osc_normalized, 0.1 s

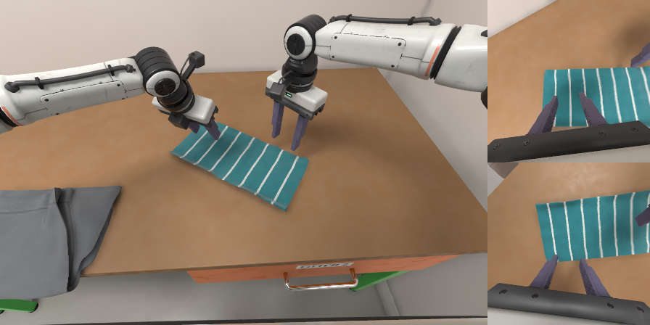R 561 -122 879, -1 -1 -100, 72 69 -1, 54. L 593 95 879, 38 -16 -91, -40 -91 -1, 54. Base. Head -1 53. Camera 144 -1 1324, 61 -1 -80, -2 -100 0

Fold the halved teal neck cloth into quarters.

[0.060, 0.123, -0.014, -0.022, -0.019, 0.063, 0.09, -0.113, -0.075, -0.012, 0.004, -0.005, -0.026, 0.10, 0.000, 0.000, 0.000, 0.000, 0.000]
